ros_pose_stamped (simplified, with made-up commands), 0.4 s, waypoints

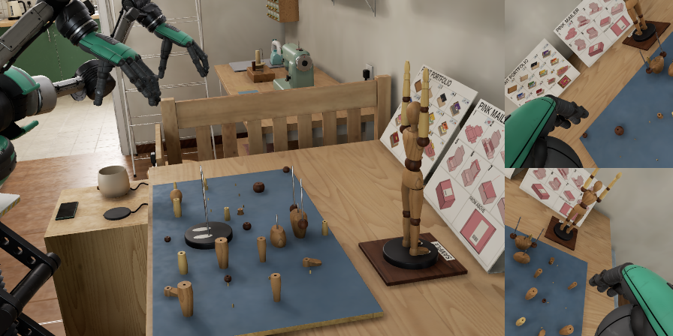R 487 -93 421, 0 -1 -100, 100 0 0, 96, tips 15 -12 123, 21 106 124, 4 106 125, -13 107 122, -28 104 102. L 487 344 378, 0 0 -100, -100 0 0, 96, tips 15 12 123, 21 -106 124, 4 -106 125, -13 -107 122, -28 -104 102. Base. Camera 886 -1142 679, -14 92 -36, 99 12 -7
right_pose: {position: {x: 0.4870, y: -0.0930, z: 0.4211}, orientation: {x: 0.707, y: 0.707, z: -0.003, w: 0.004}}
right_gripper: {position: 0.0960}
right_thumb: {thumb_x: 0.0149, thumb_y: -0.0120, thumb_z: 0.1231}
right_index: {index_x: 0.0211, index_y: 0.1056, index_z: 0.1242}
right_middle: {middle_x: 0.0039, middle_y: 0.1063, middle_z: 0.1253}
right_ring: {ring_x: -0.0126, ring_y: 0.1067, ring_z: 0.1216}
right_little: {little_x: -0.0282, little_y: 0.1044, little_z: 0.1022}
left_pose: {position: {x: 0.4865, y: 0.3444, z: 0.3778}, orientation: {x: 0.707, y: -0.708, z: 0.001, w: 0.002}}
left_gripper: {position: 0.0960}
left_thumb: {thumb_x: 0.0151, thumb_y: 0.0120, thumb_z: 0.1231}
left_index: {index_x: 0.0211, index_y: -0.1057, index_z: 0.1242}
left_middle: {middle_x: 0.0040, middle_y: -0.1062, middle_z: 0.1253}
left_ring: {ring_x: -0.0125, ring_y: -0.1069, ring_z: 0.1215}
left_little: {little_x: -0.0281, little_y: -0.1044, little_z: 0.1022}
base: {forward: 0.0000, left: 0.0000, turn_left: 0.000}

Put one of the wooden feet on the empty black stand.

right_pose: {position: {x: 0.4879, y: -0.0937, z: 0.4210}, orientation: {x: 0.707, y: 0.707, z: -0.003, w: 0.003}}
left_pose: {position: {x: 0.4874, y: 0.3436, z: 0.3781}, orientation: {x: 0.707, y: -0.708, z: 0.000, w: 0.002}}
base: {forward: 0.0559, left: -0.0941, turn_left: 0.078}
